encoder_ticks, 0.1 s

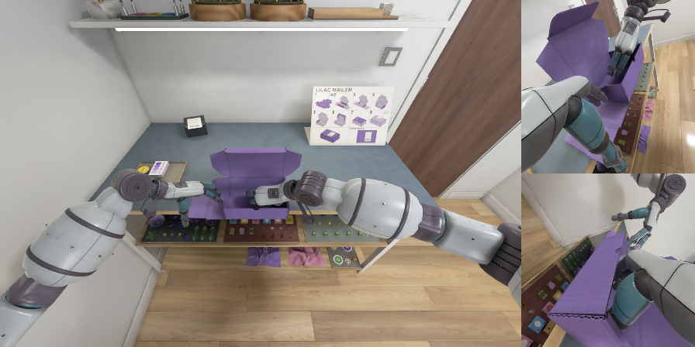R joints 73 46 -75 114 50 -35 -35, 660 -15 844, 59 9 -80, -6 100 7, 56, tips 21 20 153, 30 96 155, 6 96 155. L joints 33 45 -15 115 70 -68 -18, 591 218 858, -3 -17 -98, -65 75 -11, 119, tips 22 13 152, 30 -129 153, 5 -131 155. Torso joints 482. Base. Head 0 45. Camera 192 1 1448, 71 0 -70, 0 -100 0
2875,2574,1199,3339,2615,1650,1645,56,21,20,153,30,96,155,6,96,155,2424,2563,1873,3361,2842,1276,1840,119,22,13,152,30,-129,153,5,-131,155,482,0,0,2048,2049,2559

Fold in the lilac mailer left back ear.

2870,2566,1190,3319,2611,1645,1642,40,32,24,152,32,86,154,6,96,155,2447,2574,1888,3296,2889,1268,1779,119,21,13,152,30,-130,154,6,-131,154,481,0,0,2048,2048,2559
